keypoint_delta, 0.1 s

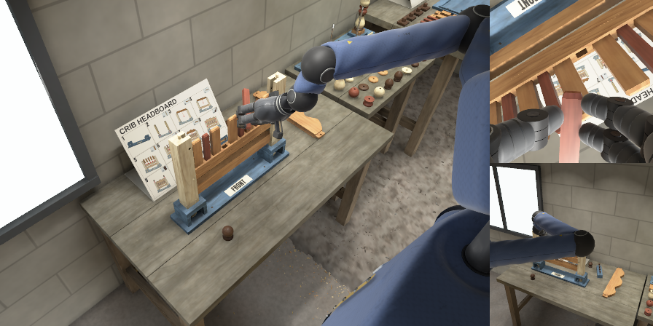R 21 818 926, -49 73 48, -87 -38 -31, 15, tips 0 -19 176, 15 18 178, -15 18 177. Base. Camera 1889, 1 74 68, 100 -1 0

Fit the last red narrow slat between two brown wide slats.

R502508496473484496500488511t500513495i500492497m500490497 B500500500
